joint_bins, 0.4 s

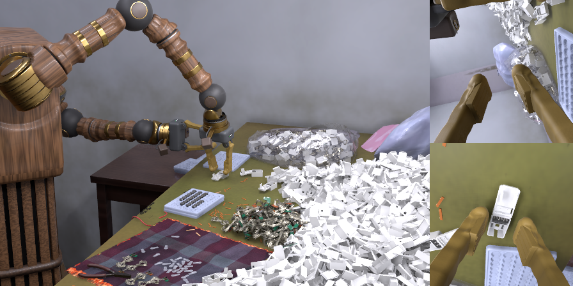R joints 123 -7 -12 90 39 -31 -67, 540 -245 33, 14 9 -99, -55 84 0, 28. L joints 37 7 120 85 -26 16 -31, 554 -145 83, 71 -71 0, 0 0 -100, 24. Torso joints 273. Camera -220 -1936 714, 38 87 -31, 91 -41 -1

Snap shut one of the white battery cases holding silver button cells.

122 128 129 123 128 130 129 72 128 128 128 128 128 128 128 62 128
